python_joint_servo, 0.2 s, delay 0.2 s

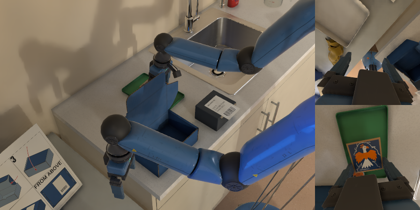R joints 8 25 71 0 -89 15, 613 -286 61, 12 -2 -99, -38 -93 -3, 86. L joints 3 26 89 0 -115 -3, 575 242 166, 0 0 -100, 0 -100 0, 94. Torso joints 845. Base. Camera 307 768 1049, 20 -68 -71, -97 -25 -3
right.servo_j([0.133, 0.443, 1.231, 0.001, -1.549, 0.255])
right.gripper.move(0.086)
left.servo_j([0.052, 0.451, 1.559, 0.000, -2.009, -0.052])
left.gripper.move(0.094)
torso.move(0.845)
base.move(0.000, 0.000, 0.000)

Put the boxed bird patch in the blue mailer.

right.servo_j([0.144, 0.219, 1.677, 0.008, -1.786, 0.255])
right.gripper.move(0.077)
left.servo_j([0.054, 0.451, 1.557, 0.001, -2.008, -0.053])
